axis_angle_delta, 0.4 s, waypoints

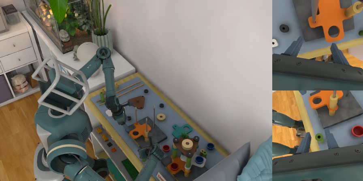R 427 -65 119, -17 69 -70, 97 23 0, 39. L 362 140 114, 34 -2 -94, -6 -100 0, 77. Base. Camera 250 -1042 1480, 11 73 -68, 98 -18 -3

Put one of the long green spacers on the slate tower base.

right position: 0.0 0.0 0.0; rotation: -0.93 0.36 -0.01 0.1
left position: -1.7 16.1 -3.3; rotation: -0.06 0.60 0.80 23.0
base: 0.0 0.0 0.0
